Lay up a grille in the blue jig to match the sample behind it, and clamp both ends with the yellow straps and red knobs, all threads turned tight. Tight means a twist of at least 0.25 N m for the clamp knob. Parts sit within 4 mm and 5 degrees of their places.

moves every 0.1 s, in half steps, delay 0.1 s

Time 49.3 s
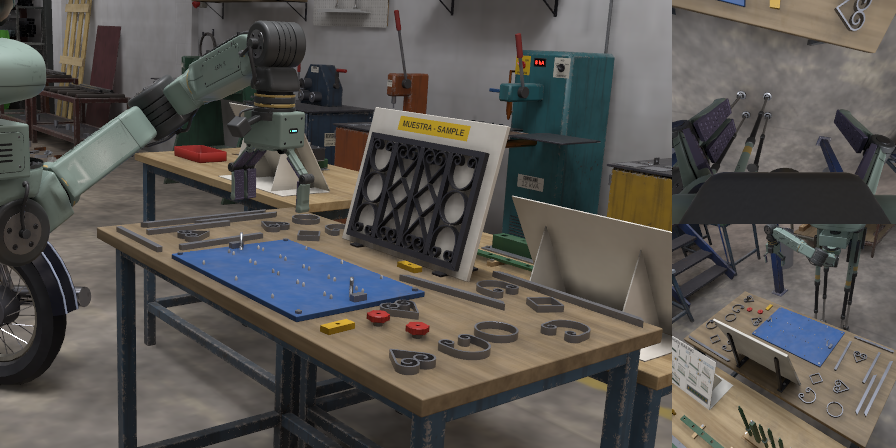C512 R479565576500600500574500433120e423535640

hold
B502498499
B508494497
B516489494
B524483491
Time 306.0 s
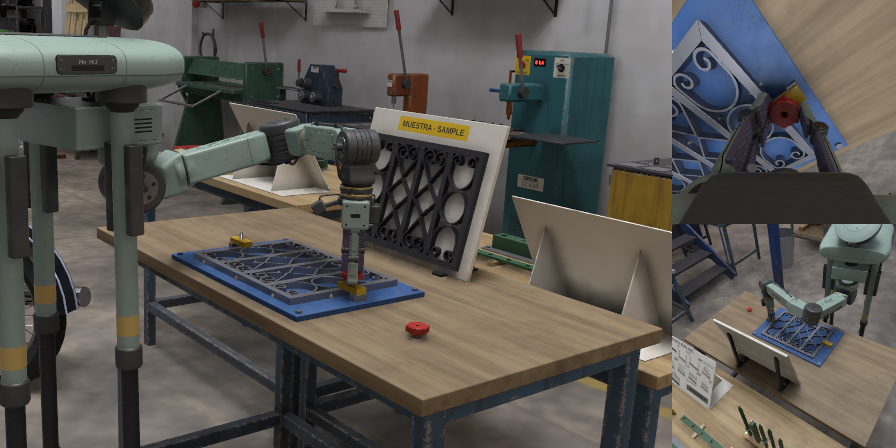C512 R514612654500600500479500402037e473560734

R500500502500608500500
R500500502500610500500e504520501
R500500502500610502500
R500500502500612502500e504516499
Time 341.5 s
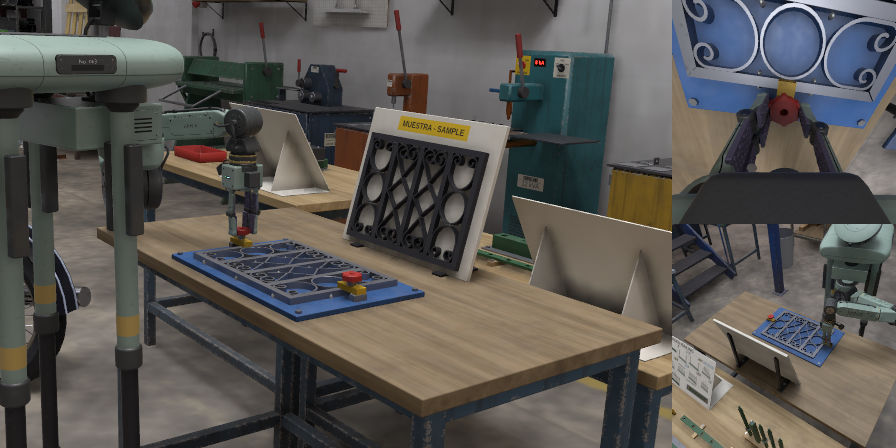C512 R449611739500600501417500444037e367565772

R503500495496612501500e505504503
R503500495498610500500e502498502
R501500496498610500500e504500501
R501500494498608500500e502496500
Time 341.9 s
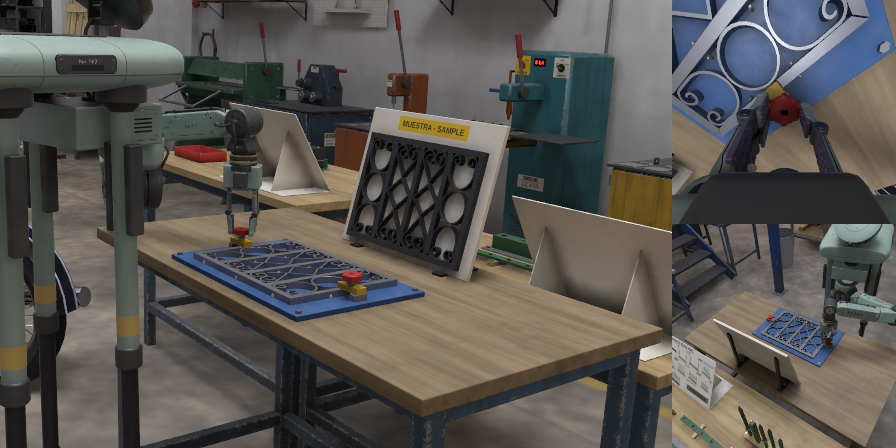C512 R450611739500600500403500524037e367565773

R501500494498610500500e500488498
R501500496498608500500e502494500
R499500496498608500500e503512503
R499500496498610500500e504506501
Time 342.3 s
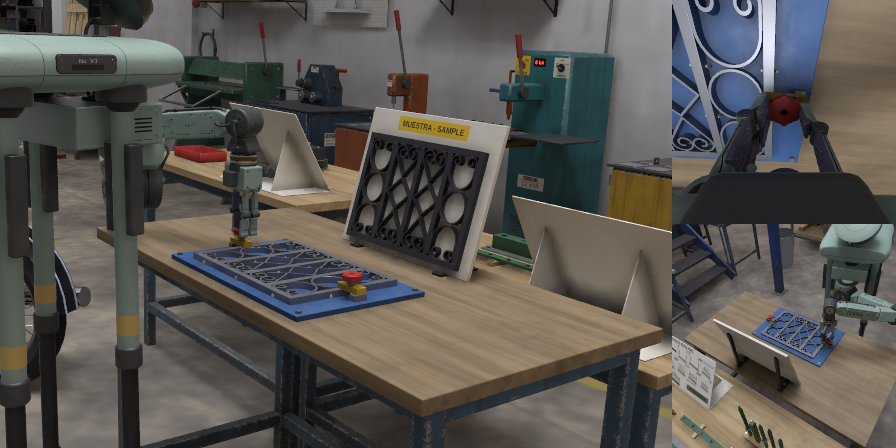C512 R450611739500600500451500587037e367565773

R499500496498604502500e509508504
R499500496498580500500
R500500498498552500500
R500500498498524500500e504506501
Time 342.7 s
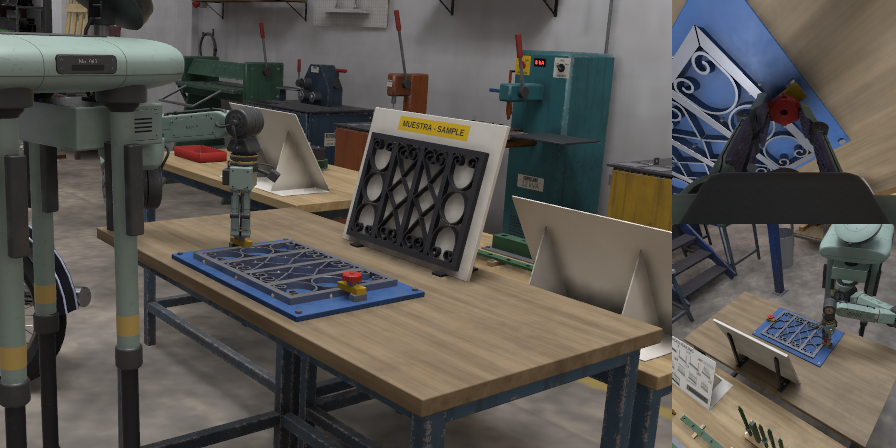C512 R450611739500600500515500599037e369569774

hold
hold
R500500498498496500511
R500500498498492500500
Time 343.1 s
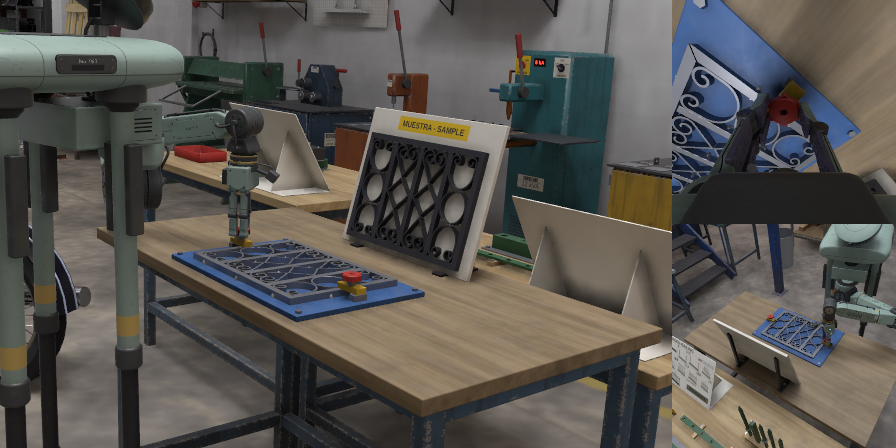C512 R450611739500600500522500598037e369569773

R500500498498480502500
R500500500500464502500
R500500500500434500500e492470492
R498500500500406500500e482454485
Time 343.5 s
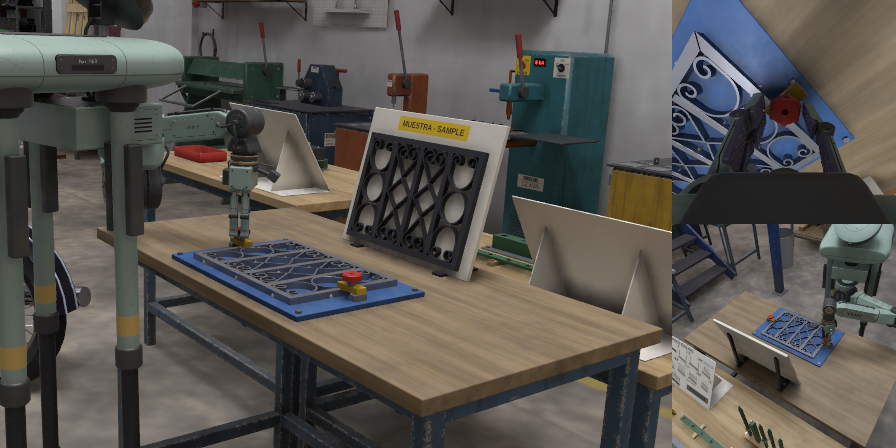C512 R450611738499600500500500600048e368565773

R498500500500394500500
R500500500500392500500e486450483
R500500500500392500500
R500498500500390500500e487444476
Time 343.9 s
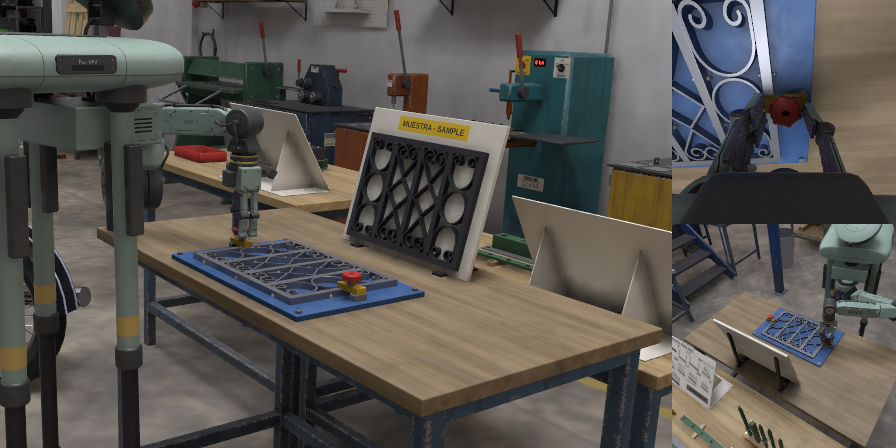C512 R450611739499600499429500571048e365554769

R500498500500390500500e495468485
R500500500500390500500e496486493
R500500500500390500500e497496497
R498500500500392502500e497492497
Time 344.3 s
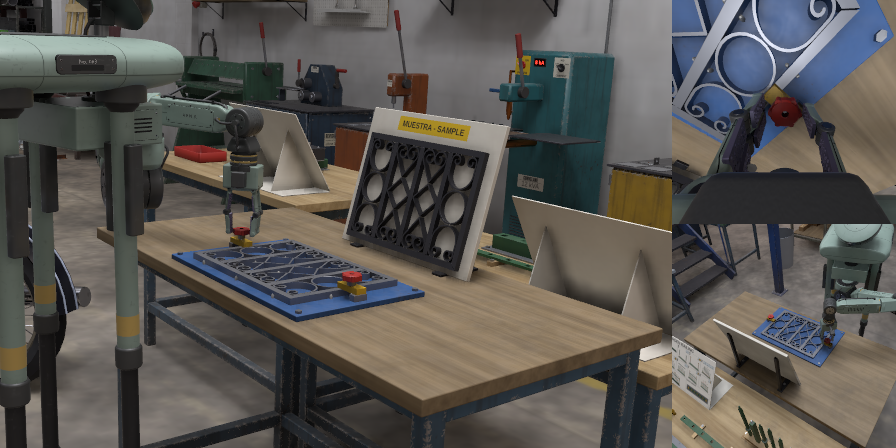C512 R450611739500600499400500495048e364549767

R500500500500392500500e502506502
R502500500500390500500e500500500
R500500500500392500500e500502500
R500500500500390502500e501506504
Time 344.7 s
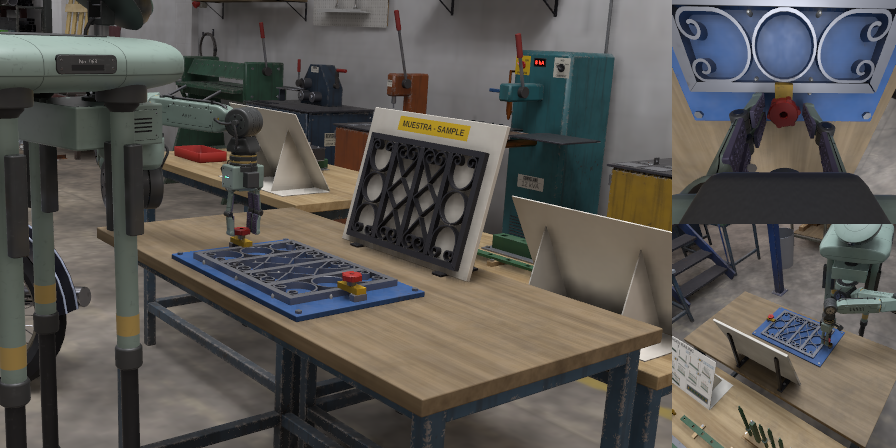C512 R450611739500600499435500424048e364549767

R500500500500392500500e502502500
R500500502500392500500e502498498
R500500500500390500500e499492496
R500500500500392500500e500502500
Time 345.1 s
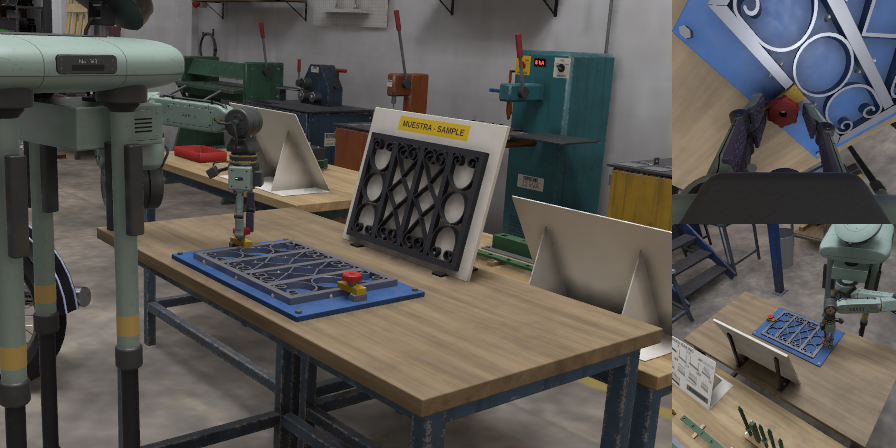C512 R450611739501600499512499401048e363549766

R500500500500392502500e502500502
R500500500500390500500e504504501
R500500500500390500500e500506502
R500500500500390500500e502500500
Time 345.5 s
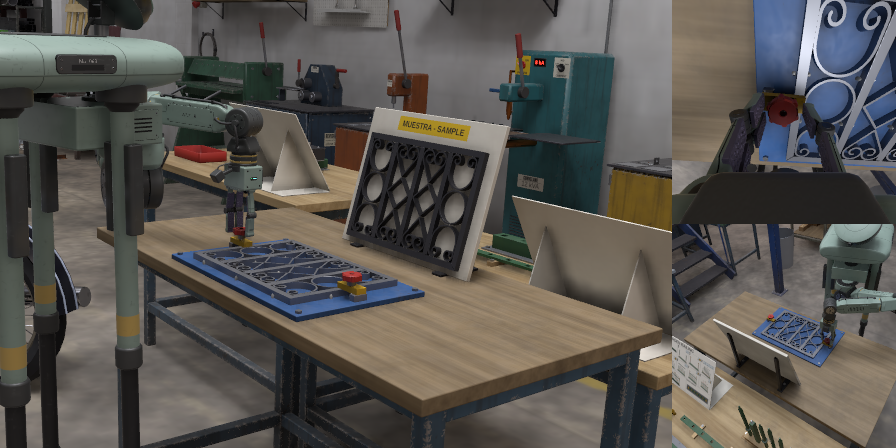C512 R450611739501600500581500441048e364549767

R500500500500392500500e502504502
R500500500500396500500
R500500500500422500500e503486493
R500500500500448502500e502498502
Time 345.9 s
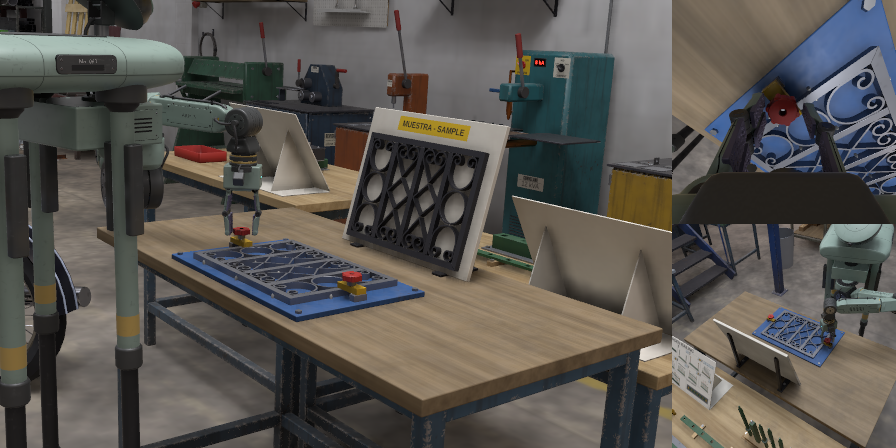C512 R450611739500600500599500514048e364547766

R500500500500476500500
hold
R500500500500500500500
hold
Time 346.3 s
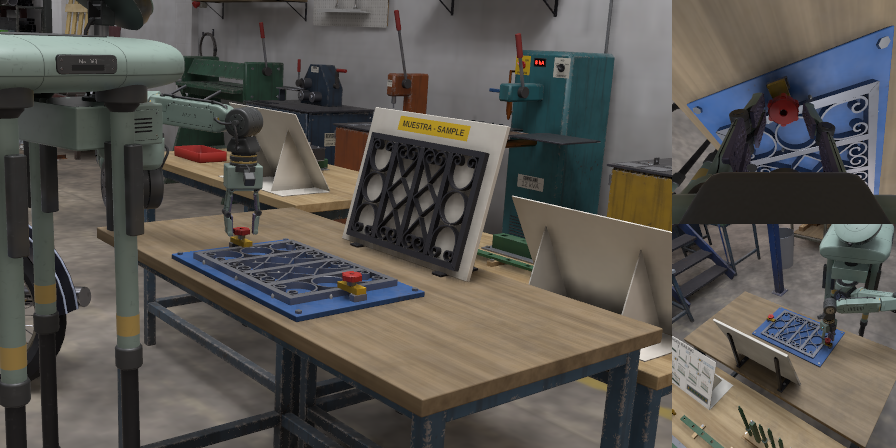C512 R450611739500600500596500530048e364548766

R500500500500500500460
R500500500500504500460
R500500500500508500460
R500502500500520500460
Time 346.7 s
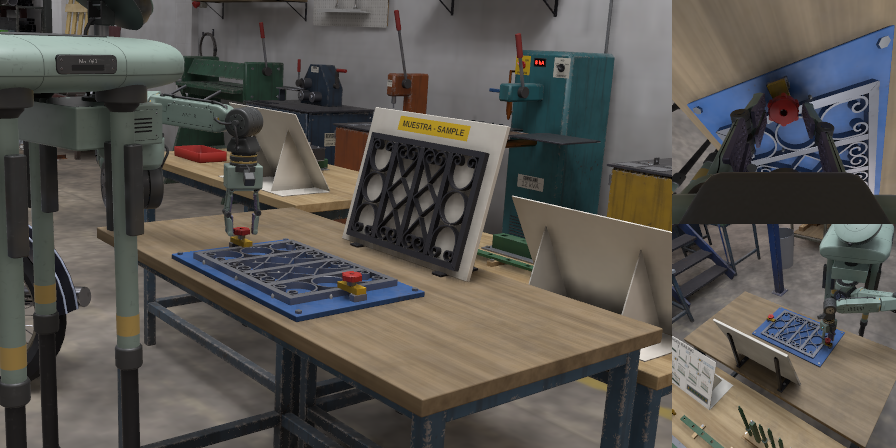C512 R450611739500600500596500528040e364549767

R500500500500536500461
R500500500500566500500
R502500500500594498500
R502500500500608498500e510552518
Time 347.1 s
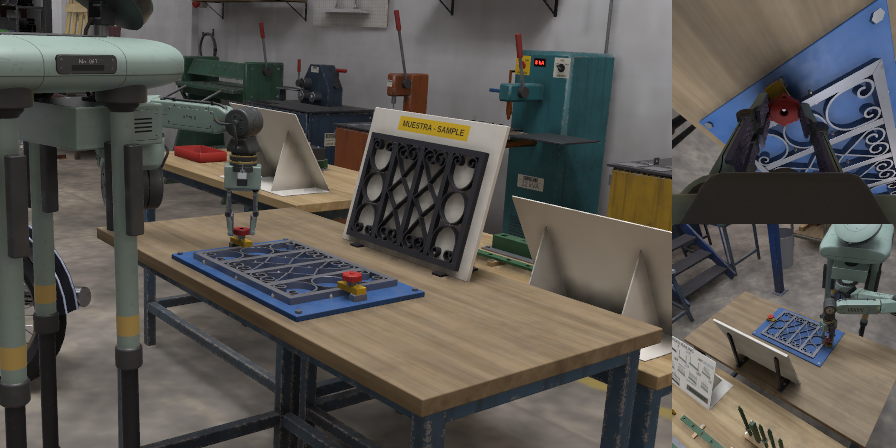C512 R450611739500600500600500491037e365556770

R502500500500610500500
R502500500498608498500
R502500500498610498500e506530507
R504500499498610498500e502508502
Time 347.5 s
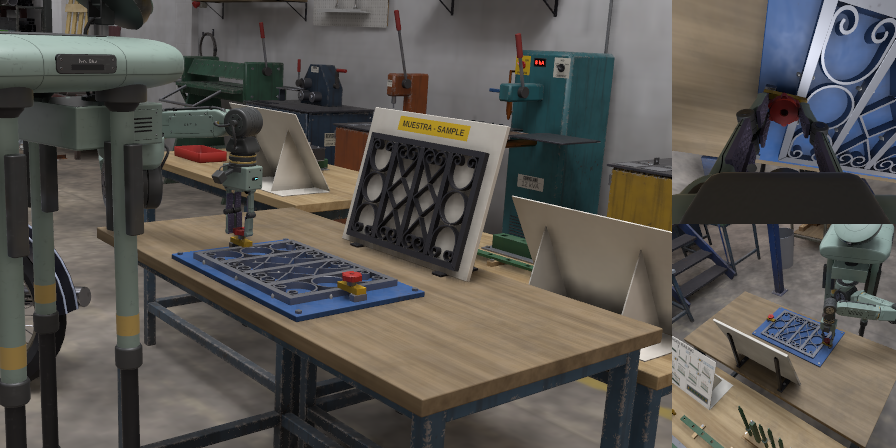C512 R449611739500600500562500421037e367565772

R504500499498612498500e500502500
R504500499498610498500e502506502
R503500497498610498500e500500500
R503500497498610498500e498502500
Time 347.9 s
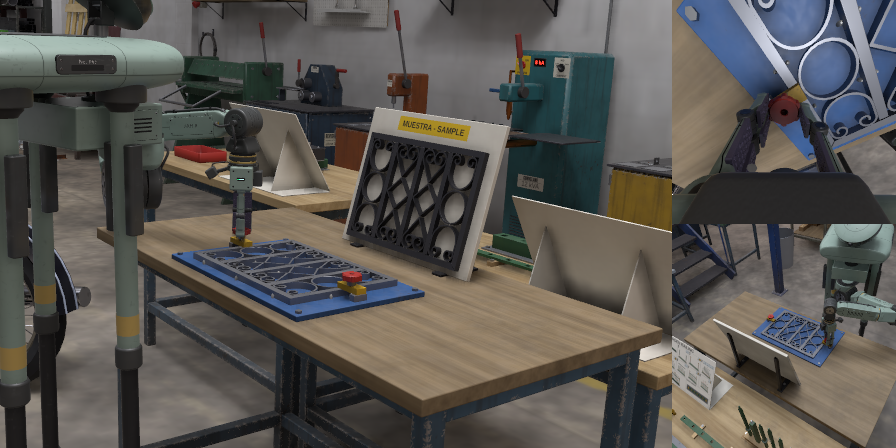C512 R449611739500600500484500401037e367565772

R503500497498612498500e500502500
R503500497498612498500e502502500
R503500495496610501500e502498502
R503500495496612501500e505504503
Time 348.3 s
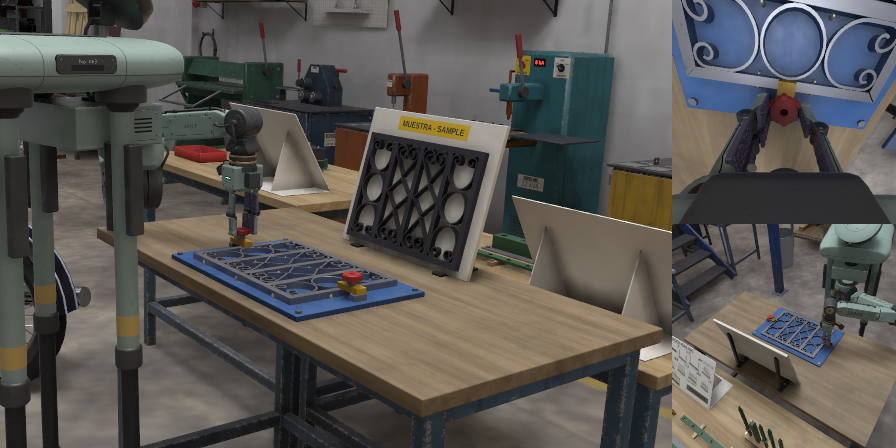C512 R449611739500600501417500445037e367565772

R503500495496612501500e502498502
R503500495496610501500e505504503
R501500496498610500500e502496500
R501500496498612500500e504500501
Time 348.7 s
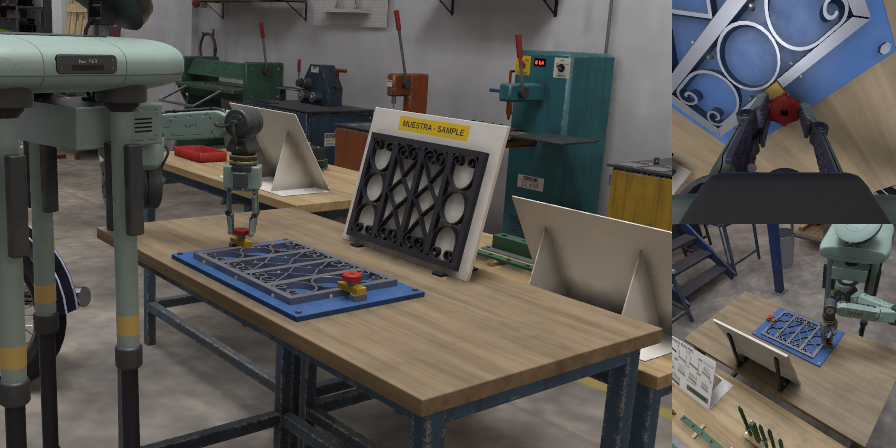C512 R450611739500600500403500523037e367565772

R501500496498610500500e504500501
R501500496498610500500e504500501
R499500496498610500500e504498499
R499500496498612500500e502500500
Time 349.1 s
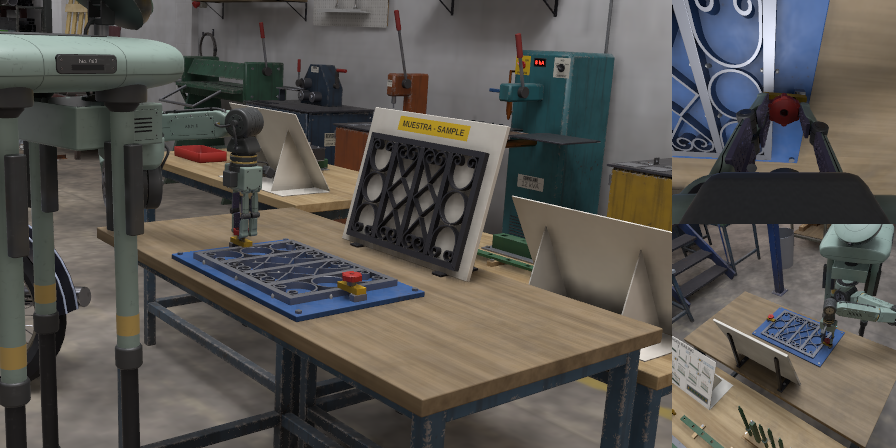C512 R450611739500600500451500587037e367565773

R499500496498604500500
R499500496498580502500e512528510
R500500498498552502500
R500500498498524500500
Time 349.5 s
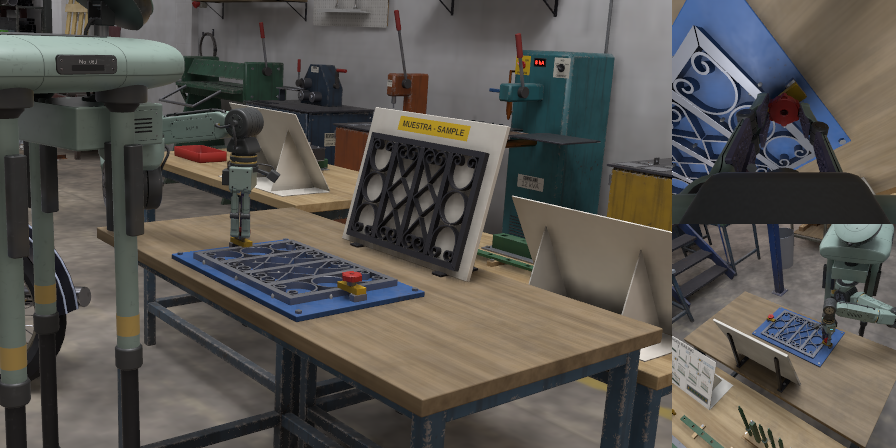C512 R450611739500600500516500599037e369570774

R500500498498508500500
hold
hold
R500500498498498500511
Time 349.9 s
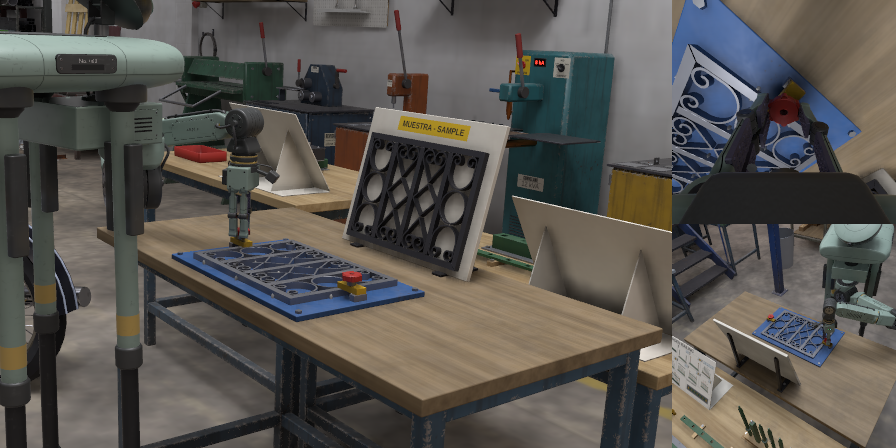C512 R450611739500600500523500597037e369570774

R500500498498492500500
R500500498498480500500e497488497
R500500500500464500500
R498500502500434500500e492468490
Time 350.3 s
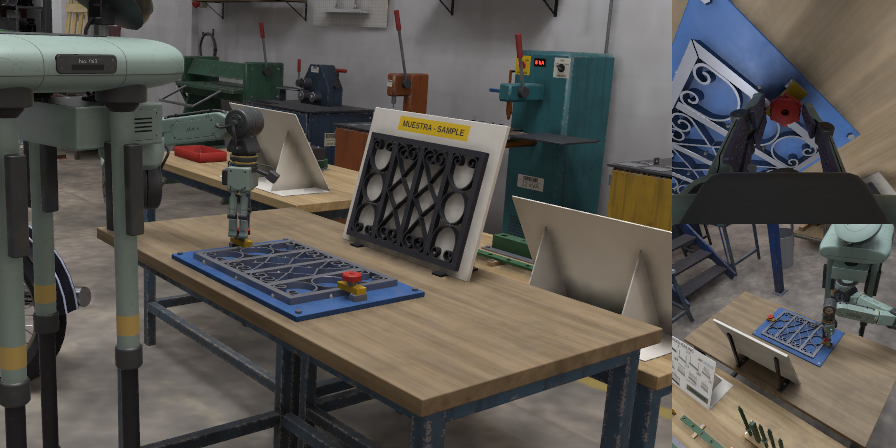C512 R450611738500600500512500599048e369568773

R498500500500404502500
R500500500500394502500e485450487
R502500500500390500500
R500500500500390500500e485448481
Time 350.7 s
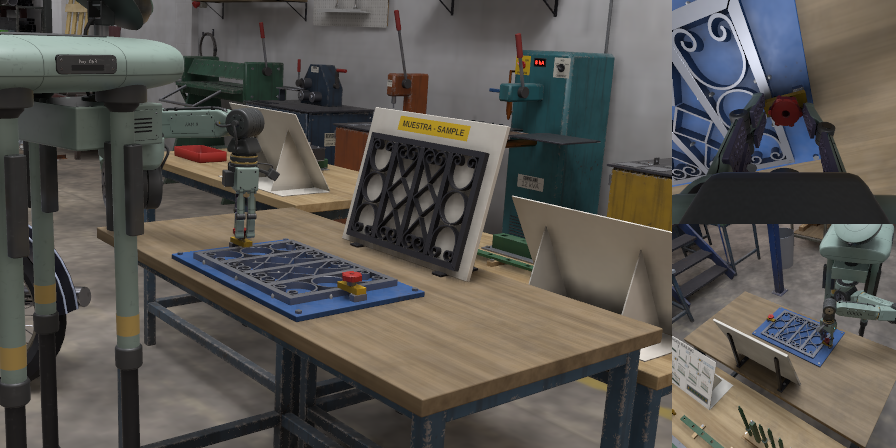C512 R450611739499600500446500584048e366558771

R498500500500390500500
R500498500502392500500
R500498500500392500500e493478489
R500500500500392500500e496488493
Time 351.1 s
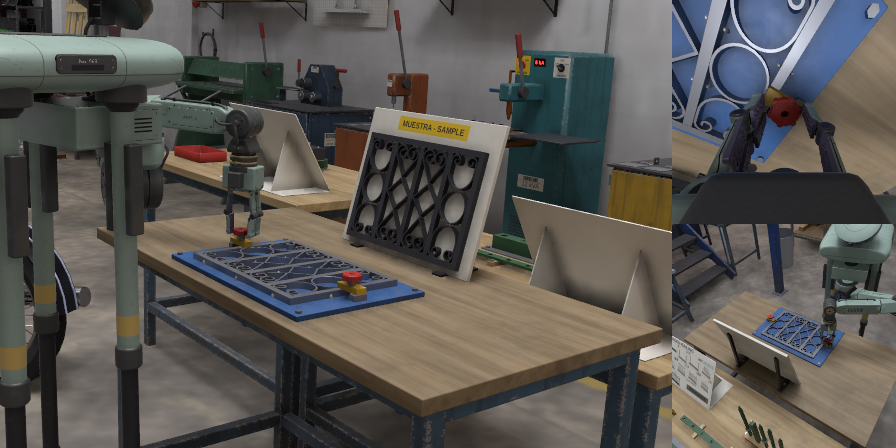C512 R450611738500600500401500517048e364549767

R500500500500392500500e498498498
R500500500500390500500e500506502
R500500500500392500500e500502500
R500500500500390500500e500508502
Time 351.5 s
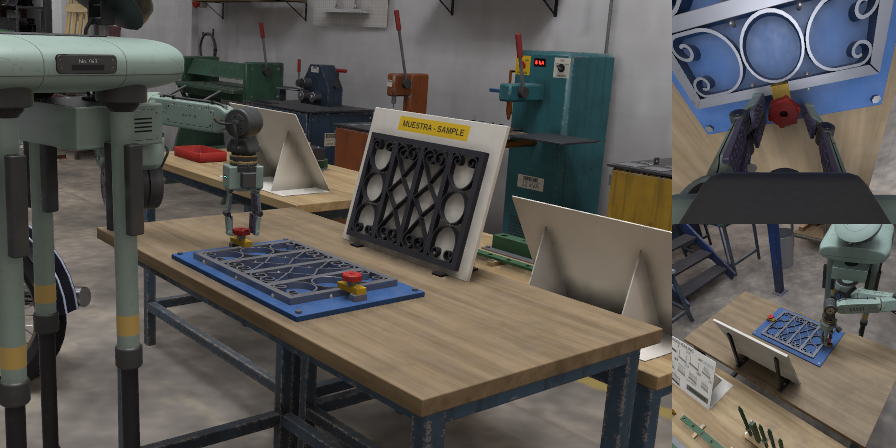C512 R450611739500600499420500439048e363549767

R500500500500392502500
R500500500500390502500e502496500
R500500500500392500500e502502500
R500500500500390500500e498504500
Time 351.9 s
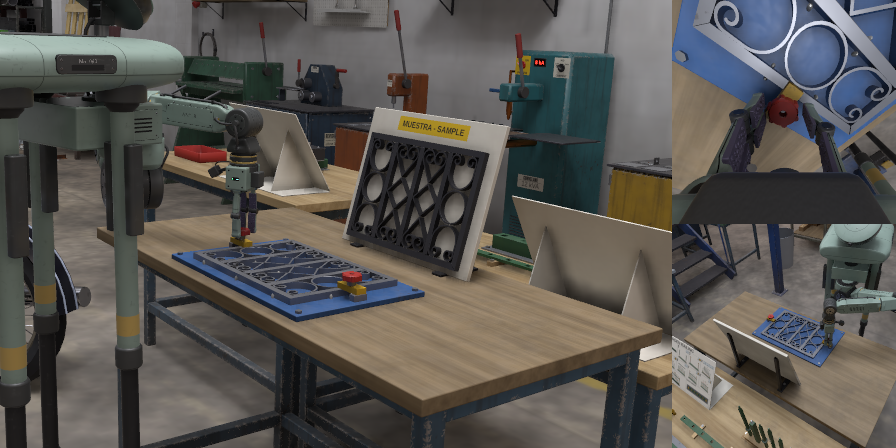C512 R450611738500600500490500401048e364549767

R500500500500390500500e500504502
R502500500500392500500e500500500
R500500500500392500500e500506502
R500500500500388502500e500502502
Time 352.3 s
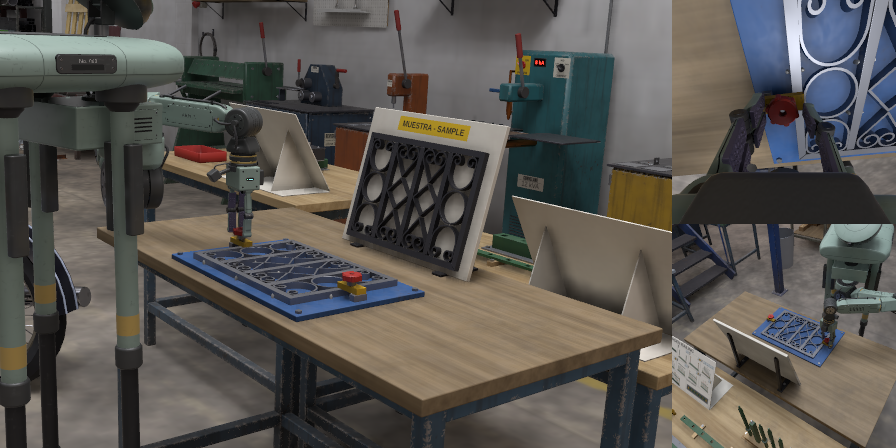C512 R450611738500600500566499425048e363549767

R500500500500392500500e502502502
R500500500500392500500e499492496
R500500500500396500500e502500500
R500500500500420502500
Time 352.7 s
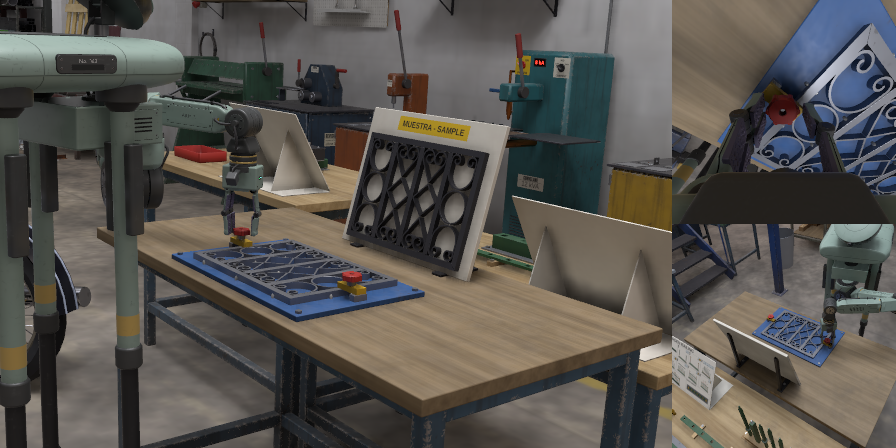C512 R450611739500600500600500498048e364549767

R500500500500452500500
R500500500500476500500
hold
hold
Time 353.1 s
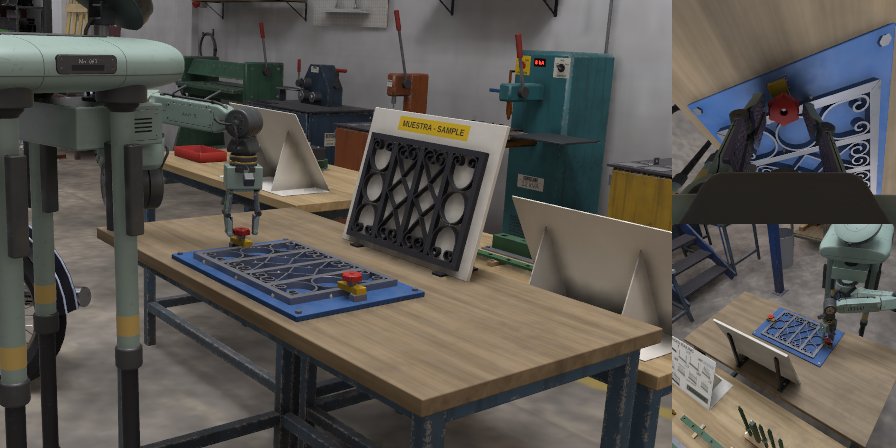C512 R450611738500600500596500530048e364547766

R500500500500504500460
R500500500500508500460
R500502500500520500460
R500502500500536500460
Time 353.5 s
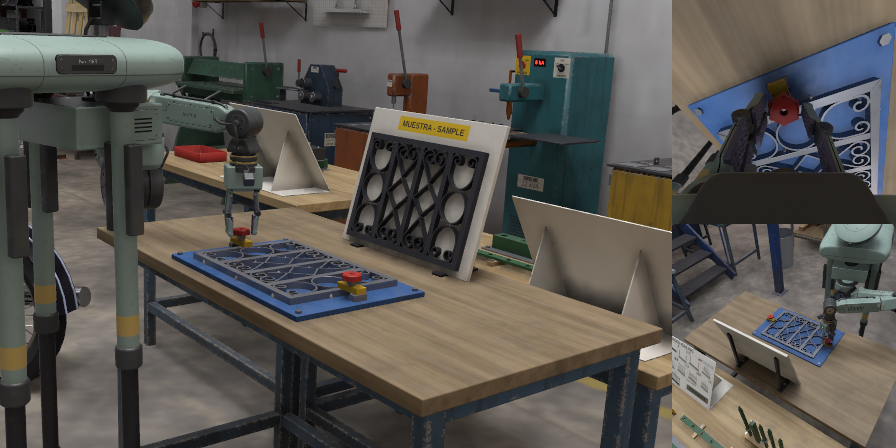C512 R450611738500600500597500525039e364548766

R500500500500566500490
R500500500500596498490
R502500500500608498490e508552519
R502500500500608498500
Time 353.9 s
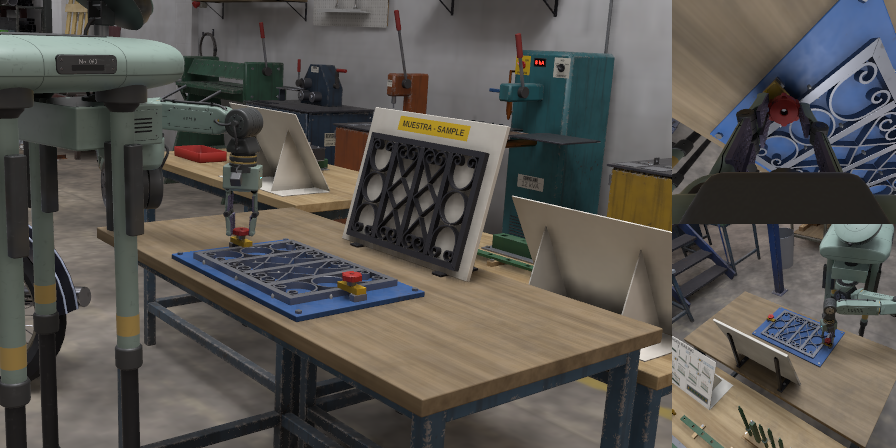C512 R450611738500600500595500470037e365558770

R502500500500608498500
R504500499500608498500e511540512
R504500499498610498500e503512503
R504500499498612498500e502502500
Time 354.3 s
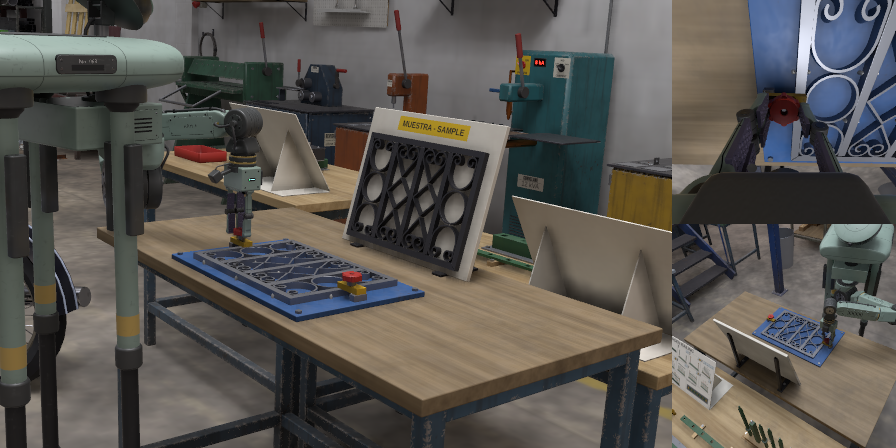C512 R449611739500600500544500410037e367565772

R504500499498612498500e502502500
R503500497498608498500e502506502
R505500497498610498500e500498500
R505500497496610499500e504504501
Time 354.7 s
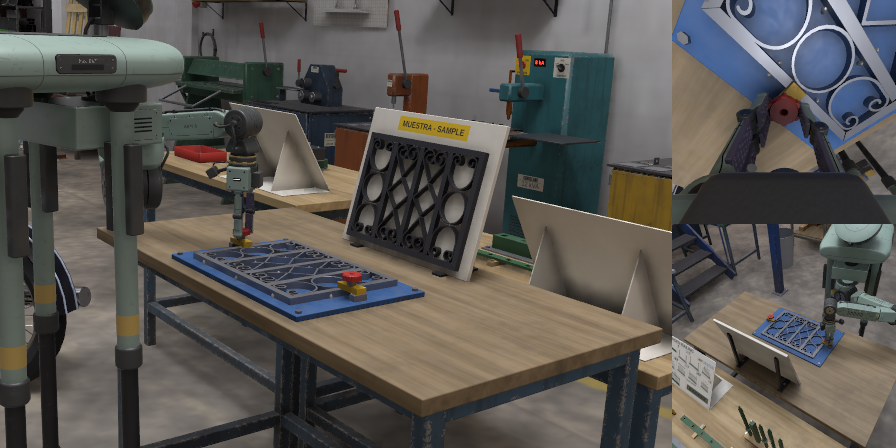C512 R449611739500600501464500407037e367565772

R503500497496612499500e502496498
R503500495496608499500e502500500
R503500495498608500500e504498501
R503500495498612500500e507504503
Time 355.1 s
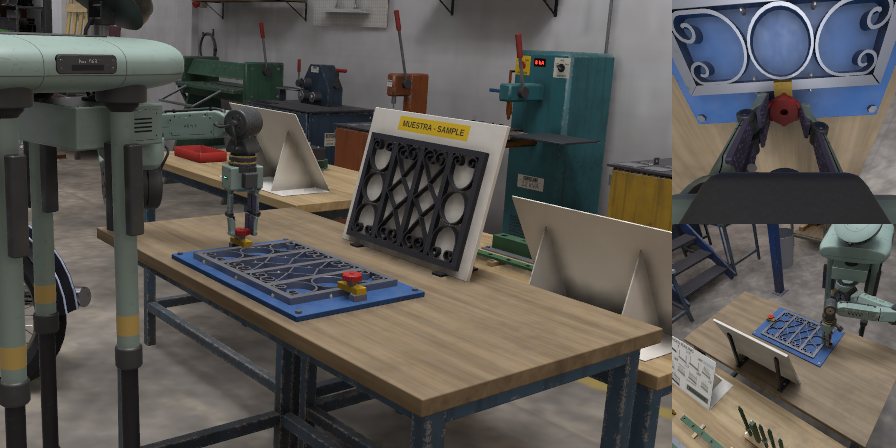C512 R450612739500600500407500463037e367565772

R503500493496610501500e504498501
R503500493496610501500e505502503
R501500494498610500500e502494500
R501500494498610500500e502500502
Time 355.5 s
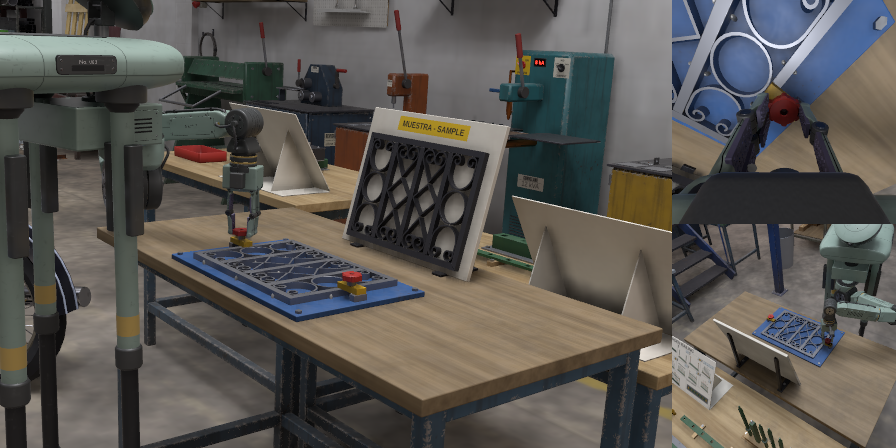C512 R450612739500600500410500543037e367565772

R501500494498608500500e502500502
R499500494498608500500e507510503
R499500496498610500500
R499498496498606500500e517544511
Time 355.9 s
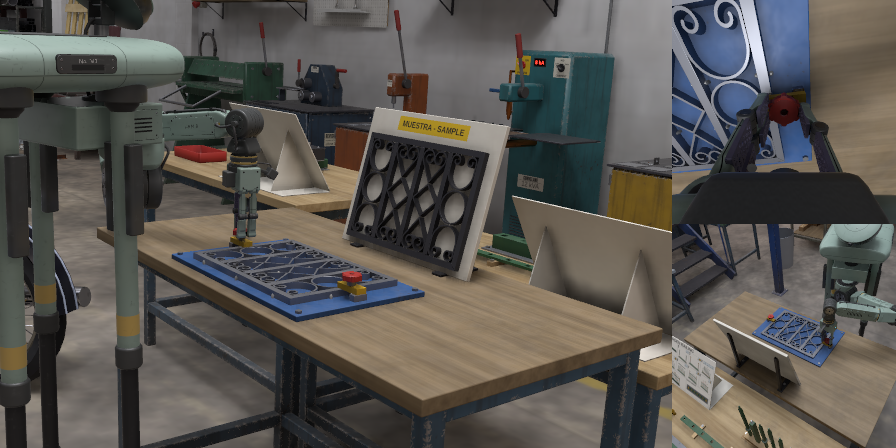C512 R450612739500600500469500595037e368568773

R499500496498582500500
R499500496498548500500
R500500498498524502500
R500500498498508502500
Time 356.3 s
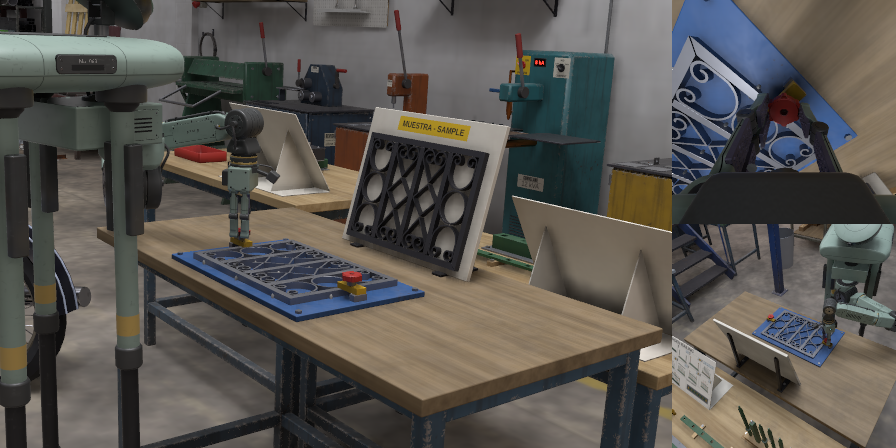C512 R450612739500600500521500598037e371574775

hold
hold
R498500498498496500511
R498500498498492500500
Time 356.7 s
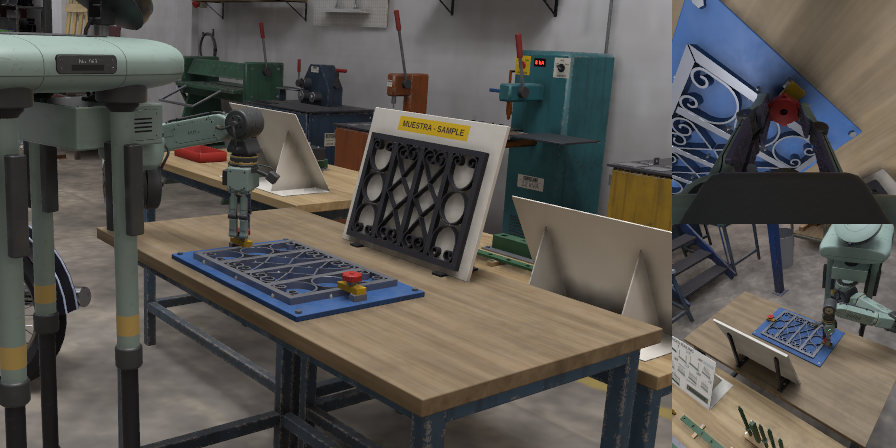C512 R450612739500600500522500597037e370574775

R500500498498480500500
R500500500500464502500e495476497
R500500500500434502500
R500498500500406500500e483456489
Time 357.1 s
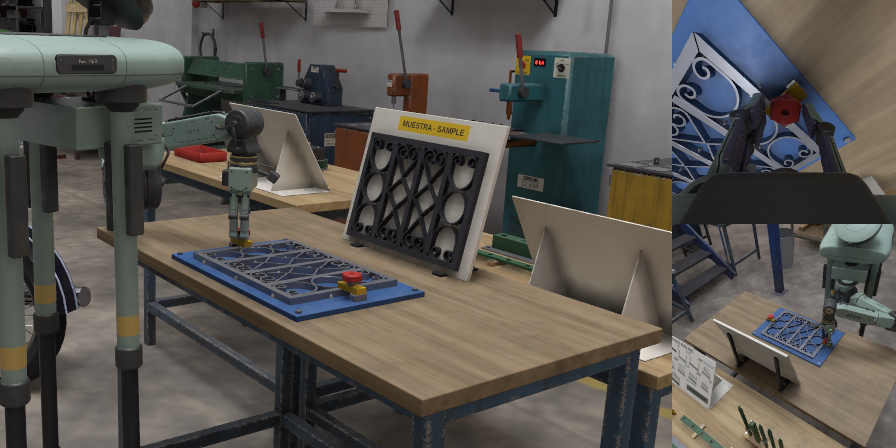C512 R450612739499600500501500600048e369570774

R500500500500394500500
R500500500500392500500e484450485
R500500500500392500500
R500498500500390500500e486450483
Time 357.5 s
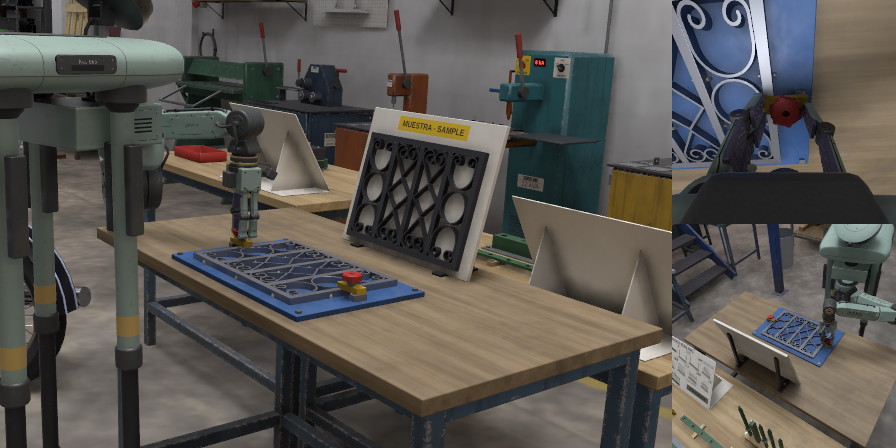C512 R450612739499600499429500571048e366559771

R500500500500392500500
R500500500500392500500e489448478
R500500500500390500500e492466483
R500498500500392500500e498486492
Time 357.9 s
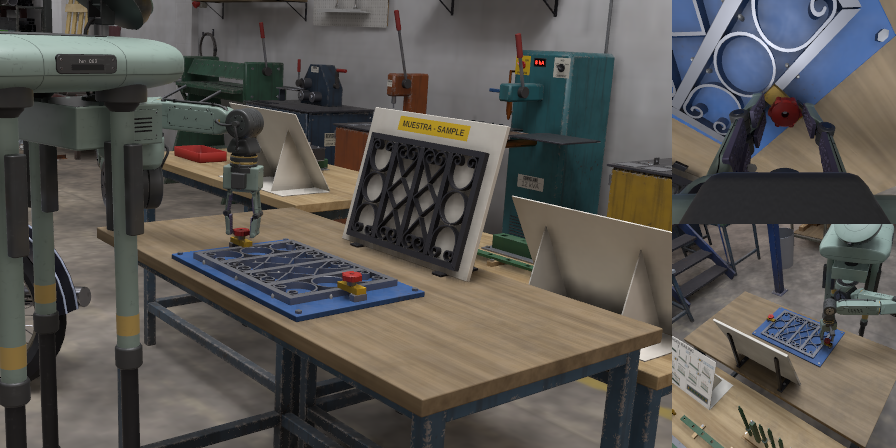C512 R450612738500600499400500496048e364550767

R500500500500390500500e496504501
R500500500500388500500
R500500500500392502500e498498500
R500500500500392502500e502502502
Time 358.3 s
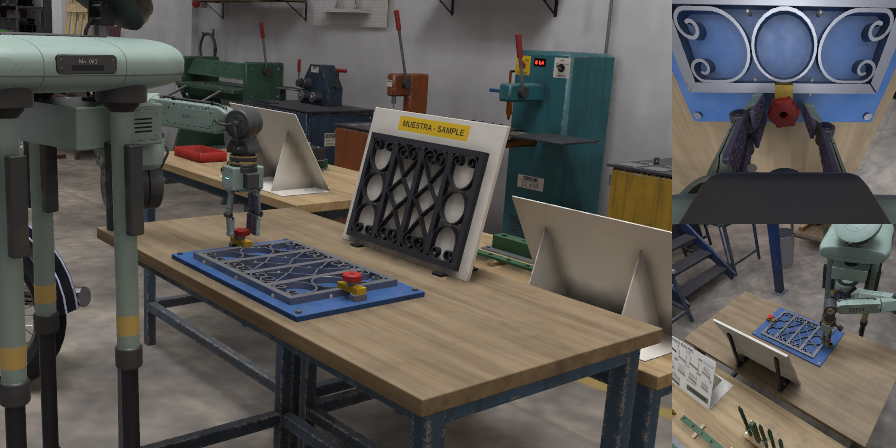C512 R450612738500600499435500424048e364548766

R500500502500390500500e500506502
R500500500500390500500e500508502
R500500500500390500500e500502500
R500500500500392502500e502496500
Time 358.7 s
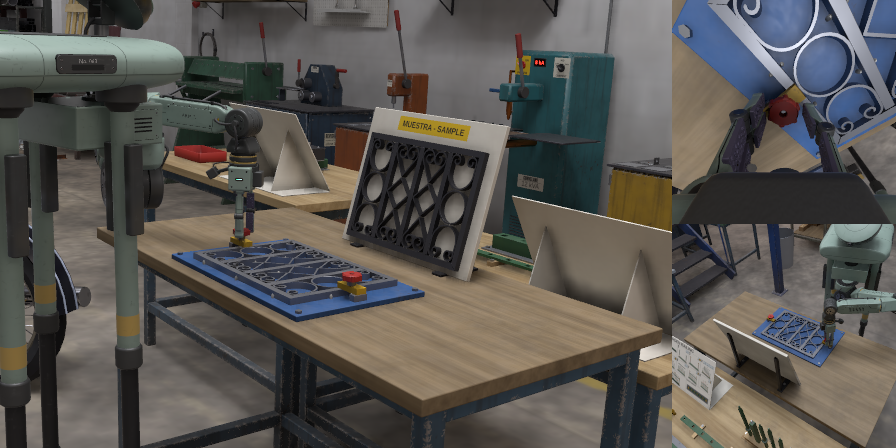C512 R450612738501600499511499401048e363549767

R500500500500392502500e502490498
R500500500500392500500e500506502
R500500500500390500500e500502500
R500500500500388500500e498502500
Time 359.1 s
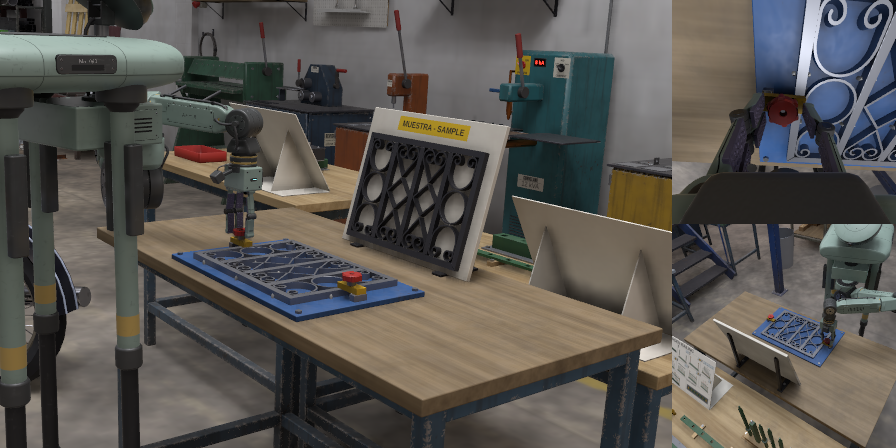C512 R450612739500600500580499439048e364549767

R500500500500388500500e502506502
R500500500500398500500e504504501
R500500500500424502500
R500500500500452502500e504498501
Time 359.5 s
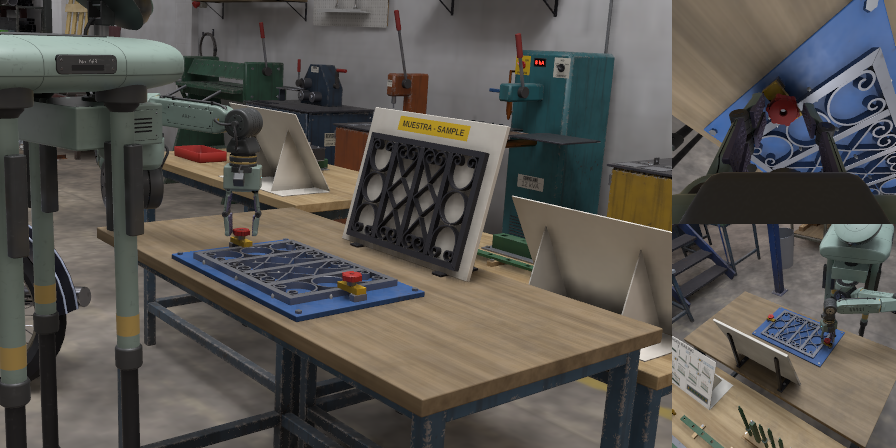C512 R450612739500600500599500514048e364548766

R500500500500476500500
hold
hold
R500500500500500500500
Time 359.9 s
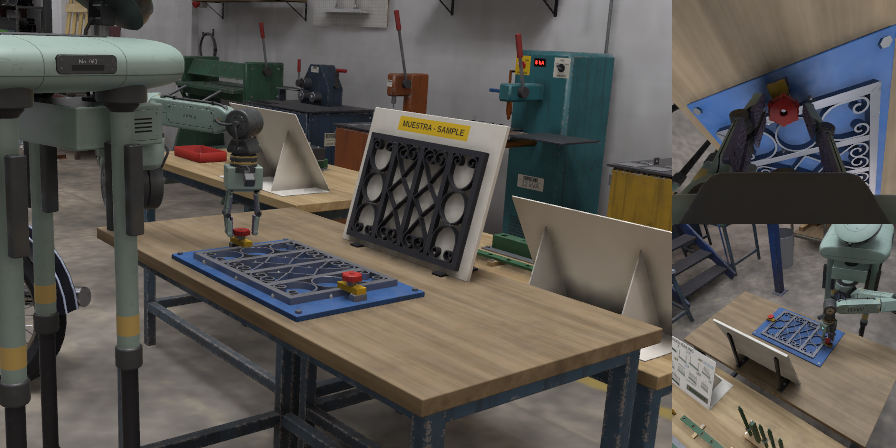C512 R450612739500600500596500529048e364549767

hold
R500500500500500500460
R500500500500504500460
R500500500500508500460
R500500500500518500460
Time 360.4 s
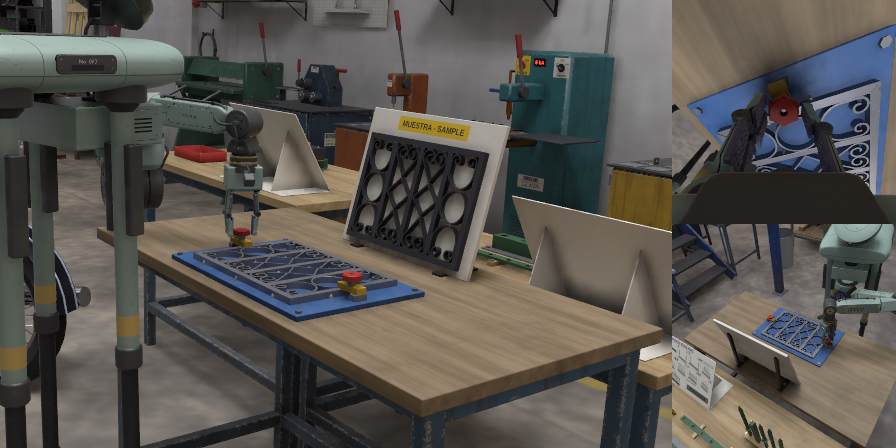C512 R450612739500600500596500527039e364550767

R502500500500536500490
R502500500500564500490
R502500500500588498490
R502500500500598498500
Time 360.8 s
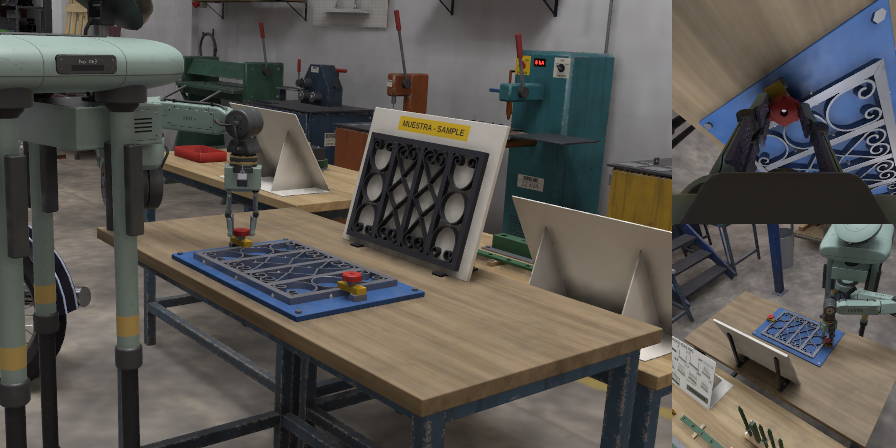C512 R450612739500600500600500492037e365557770

R502500500500604498500e509546514
R502500500500604498500
R502500500498602498500e510540510
R502500500498600498500e500512502
